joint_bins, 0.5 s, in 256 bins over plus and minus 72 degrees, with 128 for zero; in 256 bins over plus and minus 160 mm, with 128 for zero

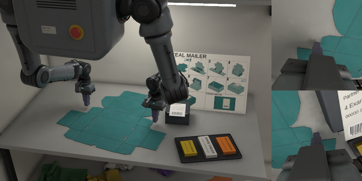R joints 5 15 -25 75 -45 -67 74, 378 -175 38, 0 0 -100, -12 -99 0, 0. L joints 3 3 -5 72 -12 -74 10, 425 222 38, 0 0 -100, -12 -99 0, 0. Torso joints 667. Base. Camera -949 -537 994, 82 28 -50, 31 -95 -3

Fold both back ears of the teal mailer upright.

131 129 121 119 137 135 124 1 132 130 125 117 126 136 133 0 128 128 128 128
